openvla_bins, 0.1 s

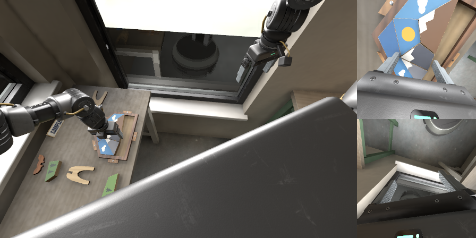R 274 -166 600, 0 47 88, -92 36 -19, 110. L -326 85 798, 0 47 88, 100 0 0, 86. Base. Camera 778, 0 -47 -88

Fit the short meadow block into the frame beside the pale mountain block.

128 128 128 128 128 128 255 127 124 120 128 128 128 212 128 128 128
